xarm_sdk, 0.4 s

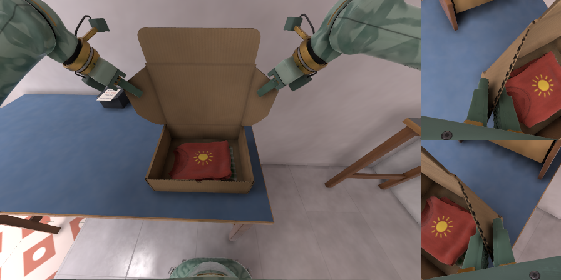R 563 -157 1074, 43 38 -82, 66 -75 0, 7. L 564 223 1071, 43 -38 -82, -66 -75 0, 8. Base. Head 0 49. Camera 178 0 1291, 66 0 -75, 0 -100 0
right.set_servo_cartesian([562.7, -157.3, 1073.6, -179.8, -35.2, 41.0])
right.set_gripper_position(58)
left.set_servo_cartesian([564.1, 223.4, 1071.0, -179.8, -35.0, -41.2])
left.set_gripper_position(65)
base.move(0.0, 0.0, 0.0)
head.move(0.1, 48.7)

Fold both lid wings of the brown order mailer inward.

right.set_servo_cartesian([553.6, -147.7, 1072.7, -180.0, -36.0, 29.7])
right.set_gripper_position(59)
left.set_servo_cartesian([556.5, 213.4, 1070.6, -179.1, -36.0, -30.0])
base.move(0.0, -0.1, 0.0)
